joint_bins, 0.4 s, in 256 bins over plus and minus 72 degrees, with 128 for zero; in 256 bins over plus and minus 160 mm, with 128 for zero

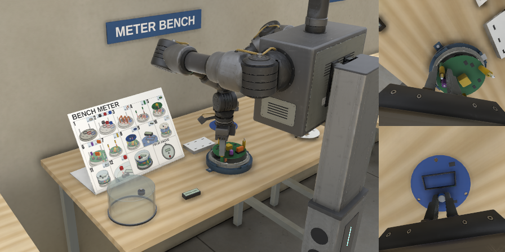R joints 83 22 -125 76 -52 3 -5, 562 -246 16, 0 0 -100, -48 -88 0, 17. L joints 88 0 -121 120 -63 -17 57, 337 56 83, 0 -1 -100, 51 -86 1, 22. Torso joints 856. Base. Camera -556 1222 893, 61 -66 -43, -73 -68 1

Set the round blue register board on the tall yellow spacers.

129 128 128 129 127 128 128 0 129 128 129 129 127 129 129 50 128 128 128 128
